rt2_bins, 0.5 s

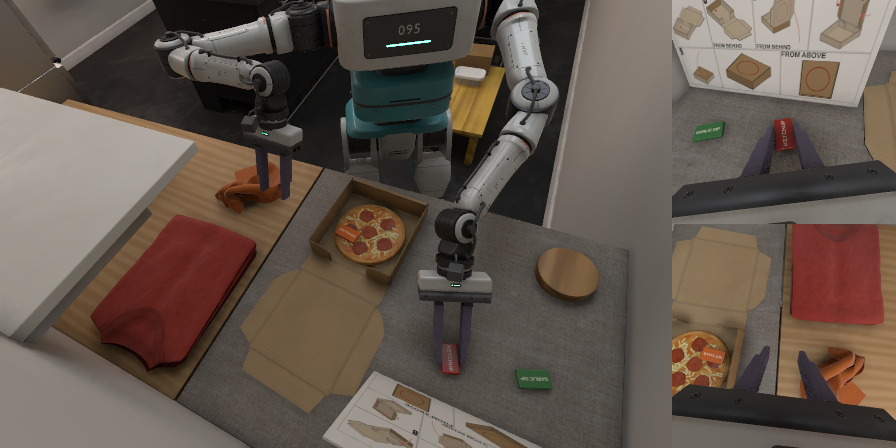R 383 -343 131, 28 -18 -94, -52 -86 1, 52. L 761 14 19, 70 -8 -71, -12 -99 0, 34. Base. Camera 961 -132 770, -58 -8 -81, 2 99 -11

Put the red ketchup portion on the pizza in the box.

0 128 128 128 128 128 128 152 90 115 180 128 128 121 194 128 128 128
